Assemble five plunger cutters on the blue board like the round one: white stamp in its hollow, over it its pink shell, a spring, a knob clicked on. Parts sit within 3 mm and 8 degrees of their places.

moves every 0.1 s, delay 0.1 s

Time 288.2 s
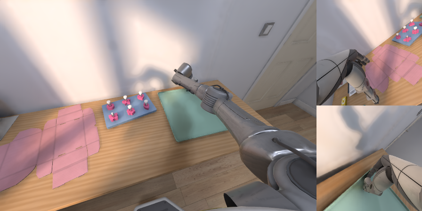C544 R566647450501600500582500558010t515531634i517567635m507547580r489543571e564587347 L360571282500600500525500403104t509510633i525388635m507387635r489387631e357564180 E485544

Rt501509498m500500497r500500497
Rt501509498m500500497r500500497
Rt501509498m500500497r500500497
R502499498t501509498m500500497r500501497
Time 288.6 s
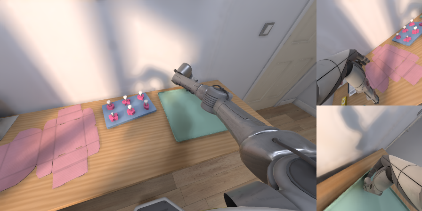C544 R565647450500600500582500558009t515532634i517567635m507547575r489543567e564587347 L360571282500600500525500403104t509510633i525388635m507387635r489387631e357564180 E485544

Rt500508498m500500497r500501497
hold
Rt501508498m500500497r500501497
hold
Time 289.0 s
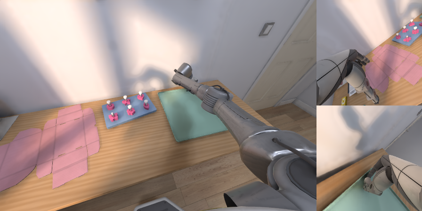C544 R566647450500600500582500558009t515532634i517567635m507548572r489544563e565588347 L360571282500600500525500403104t509510633i525388635m507387635r489387631e357564180 E485544

Rt501508498m500500497r500501498
R500492498
R499480497500497500500
R494468494500494500500
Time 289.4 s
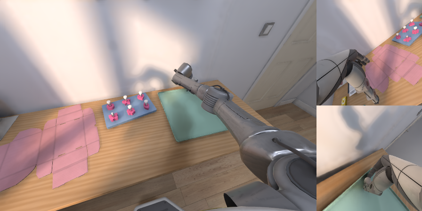C544 R565645449501600500582500558009t515532634i517567635m507548568r489546561e568587347 L360571282500600500525500403104t509510633i525388635m507387635r489387631e357564180 E485544

R487460490500491500500
R474459483500488501500
R460464475499486501500e520497497
R450471469499484500500e513500497
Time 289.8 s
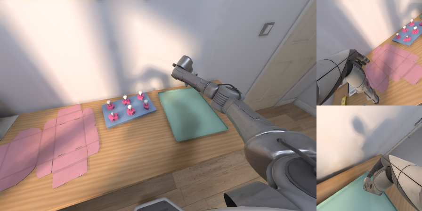C544 R557630444500600501572499569009t515532634i517567635m507548568r489546561e579586346 L360571282500600500525500403104t509510633i525388635m507387635r489387631e357564180 E485544

R445479467499484500500e504502498
R443487466499484501500e497505499
R441492465499484501500e491507500
R441496464499484500500e487508500
